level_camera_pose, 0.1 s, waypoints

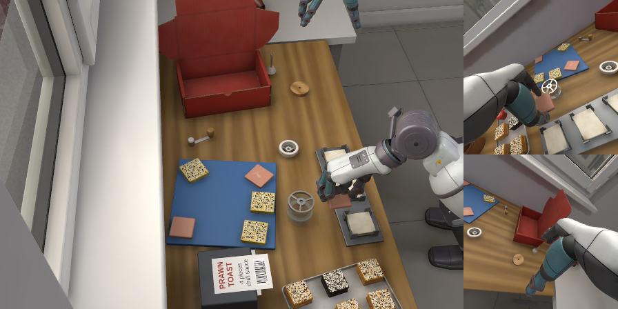R 262 932 1244, 0 100 0, -99 0 14, 119, tips 21 -14 152, 30 130 154, 6 130 155. L 242 1061 753, -5 100 0, 99 5 15, 30, tips 22 -23 154, 22 -92 155, 9 -54 85. Base. Camera 1182, -1 77 64, 100 1 0
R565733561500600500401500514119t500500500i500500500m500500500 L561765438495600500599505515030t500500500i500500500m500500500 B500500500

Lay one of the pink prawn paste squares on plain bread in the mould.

L573775435497600500599503513015t500498500i500503500
